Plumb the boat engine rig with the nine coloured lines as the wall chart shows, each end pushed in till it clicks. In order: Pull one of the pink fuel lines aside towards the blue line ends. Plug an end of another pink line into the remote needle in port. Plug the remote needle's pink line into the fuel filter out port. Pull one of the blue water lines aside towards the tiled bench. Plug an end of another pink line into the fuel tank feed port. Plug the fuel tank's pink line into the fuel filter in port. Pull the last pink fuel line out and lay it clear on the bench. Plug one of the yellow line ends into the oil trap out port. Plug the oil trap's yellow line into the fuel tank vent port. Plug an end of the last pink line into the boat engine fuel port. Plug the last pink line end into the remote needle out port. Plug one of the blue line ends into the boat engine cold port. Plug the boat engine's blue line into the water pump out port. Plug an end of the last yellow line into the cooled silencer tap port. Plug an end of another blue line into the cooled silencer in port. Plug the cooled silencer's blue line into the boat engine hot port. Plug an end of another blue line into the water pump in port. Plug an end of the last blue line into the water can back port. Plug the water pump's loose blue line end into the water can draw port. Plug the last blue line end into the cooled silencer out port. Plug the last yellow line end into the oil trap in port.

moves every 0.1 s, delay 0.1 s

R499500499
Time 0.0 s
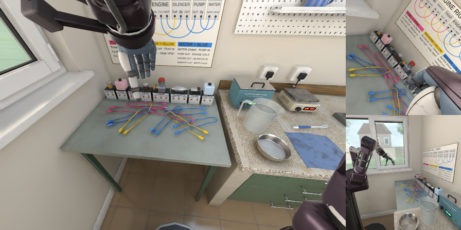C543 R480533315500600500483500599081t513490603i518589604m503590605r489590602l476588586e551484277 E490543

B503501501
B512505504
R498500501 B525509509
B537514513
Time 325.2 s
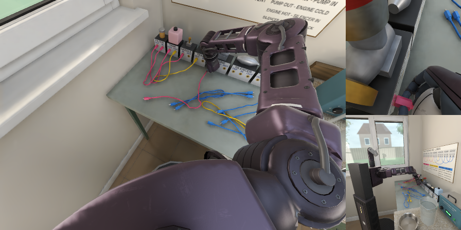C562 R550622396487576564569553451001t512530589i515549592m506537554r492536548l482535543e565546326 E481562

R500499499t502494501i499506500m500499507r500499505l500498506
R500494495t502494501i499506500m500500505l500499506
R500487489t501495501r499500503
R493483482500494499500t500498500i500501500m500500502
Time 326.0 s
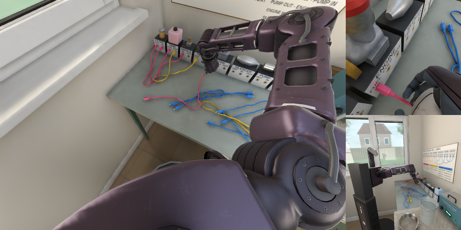C562 R540614384475579556584547472010t514524590i515555591m506536563r491534555l482532550e570539323 E481562

R456492474498465491500
R457494474499465491500
R457496475499466491500
R456498474500466491500
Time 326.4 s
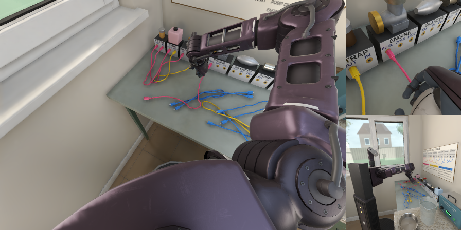C562 R523612374462584539593535514009t515524590i515555591m506536563r491534555l482532550e567535324 E481562

R455498474502465491500
R456499474503465492500
R456499474504465492500e479493506
R456501474505466493500e478494506
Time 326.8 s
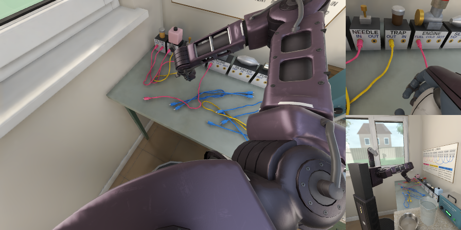C562 R505612363458588522579523557009t515524590i515555591m506536563r491534555l482532550e560533326 E481562

R456503474506466493500e476498507
R458506475506468494500e480507507
R461508477506470495500e484513506
R465510479506472497500e486514505
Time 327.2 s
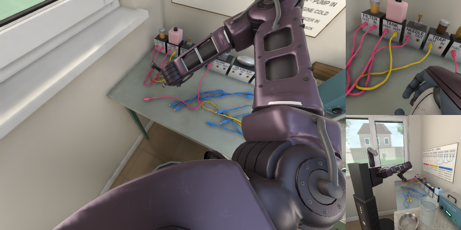C562 R491614354459590512551512585009t515524590i515555591m506536563r491534555l482532550e553533329 E481562

R467510480506473498500e489518504
R466509480506474498500e489519504
R467510480506475498500e490525503
R475507484505481499500e495519502
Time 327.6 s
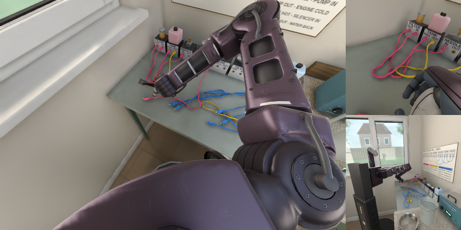C562 R475618345460591503513502599009t515524590i515555591m506536563r491534555l482532550e546542331 E481562

R488504492503490500500
hold
hold
R500499499
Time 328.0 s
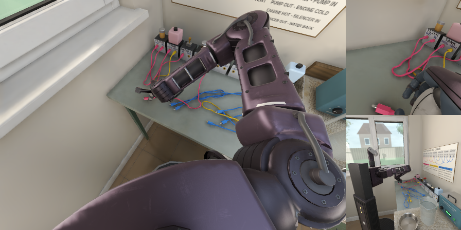C562 R472619343459591502504500600009t515524590i515555591m506536563r491534555l482532550e546545331 E481562

R498501499
R491509500500502500500
R486518500
R486521500500502500500
R490519500
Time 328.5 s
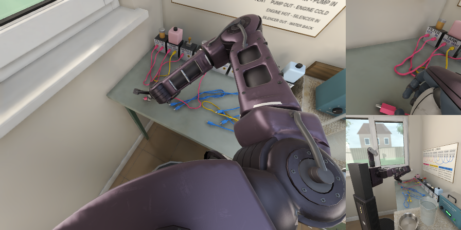C562 R470623344459591502506500600009t515524590i515555591m506536563r491534555l482532550e542548331 E481562

R495516500500501500500
R498513499
R500507499
hold
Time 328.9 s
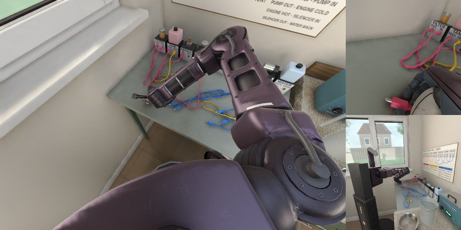C562 R467630344459591503507500600009t515524590i515555591m506536563r491534555l482532550e539554331 E481562

hold
Rt499504501i500496501
hold
Ri500495500
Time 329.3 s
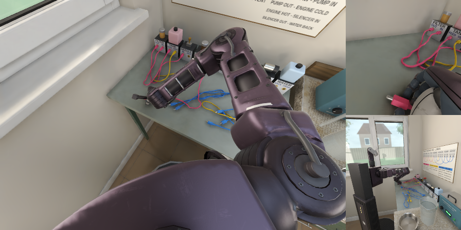C562 R467630344459591503507500600007t515526590i515553591m506536563r491534555l482532550e539554331 E481562

Rt499501500i500499500
Rt500506497i501492496m500500498r500500499l500501499
Rt501515492i503484491m500500497r500500498l501500498
Rt503521487i505480486r500500498l501500498
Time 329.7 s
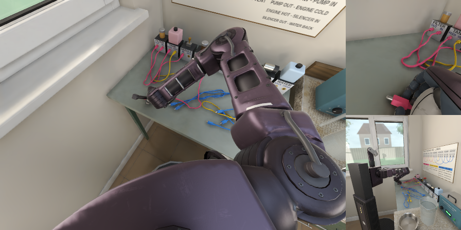C562 R467630344459591503507500600003t515528590i515550591m506536562r491534555l482533550e539554331 E481562

Ri504481487m500500497r500500498l501500498
Rr500500498l500500498
Rt502520488i504482488m500500497r500500498l500500498
Rt502520488m500500497r500500498l500500498
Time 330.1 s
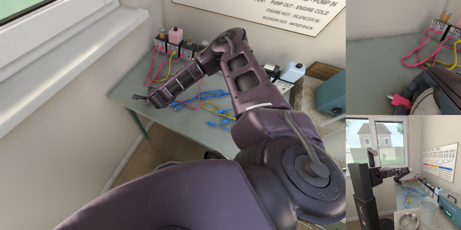C562 R467630344459591503507500600001t516529589i516548590m506536558r491534552l482533547e539554331 E481562

Rr500500498l500500498
Rm500500497r500500498
Rr500501498l500501498
hold
R500497500m500501499r500501498
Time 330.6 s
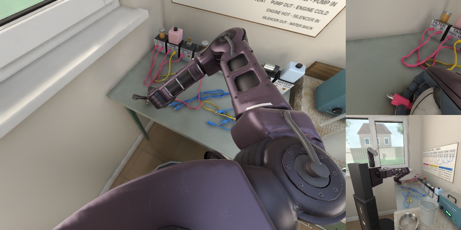C562 R467630344459591503507500600001t515529589i516549590m506536554r492535549l482533544e539554331 E481562

R500492500
R499484500t502518489i504482489m500501499r500501499l500501499
R499478499t502514492i503486492m500501499r500501499
R499472499t501509495i502490495l500501499
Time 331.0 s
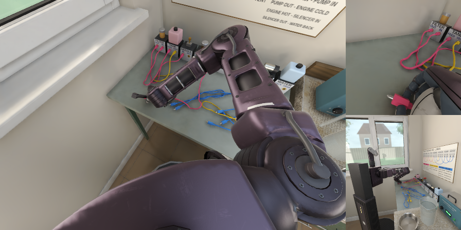C562 R467626344459591503507500600001t515529590i515549591m506538553r492536547l482534543e540550331 E481562

R500471498i502491496
R500480499e503482500
R499491499
hold
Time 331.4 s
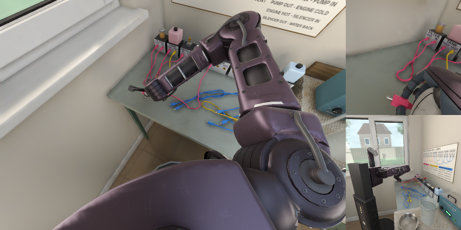C562 R468618344459591503507500600003t515528590i517549591m506538552r492536547l481535543e541545331 E481562

hold
hold
R504476504495511500500
R507453509490521500500
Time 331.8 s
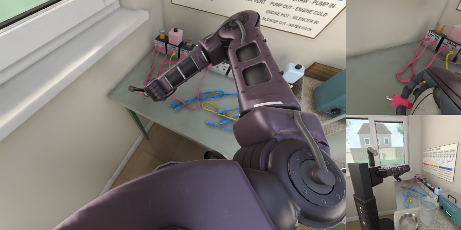C562 R468618344460591502508501600003t515528590i517549591m506538552r492536547l481535543e541543331 E481562

R509439511488527501500t502511495i500490495e501449493
R510438512487528501500t503514493i501488493e498440488
R511439513487528502500t503516491i503486492e498439483
R512441515487529504500t503518489i504485490e502449482
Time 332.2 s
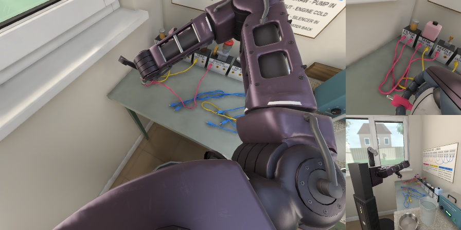C562 R472595349459591502542517589002t515528590i515548591m506538552r492536547l481535543e541522327 E481562

R516451518488529506500t503520488i504483489e505462484
R520463524488530507500t503521486i504482487e508476488
R524478530489530508500e512493495
R528490535490531509500t503519488i504483489e515505500
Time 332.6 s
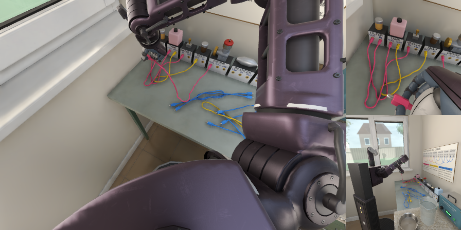C562 R477578356454588504568533566002t515529590i516548590m506538552r492536547l481535543e544512323 E481562

R531498537491530511500t503521487i504482488
R532500537492530512500
R531501537494530512500t503521486
R530505536495530512500
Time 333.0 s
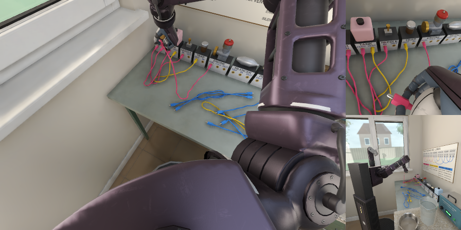C562 R490576373443581516582553523001t515529590i515548590m506538552r492536547l481535543e551517324 E481562

R528514532497528512500
R524524528499526512500
R520530522500522510500
R515532517501518508500
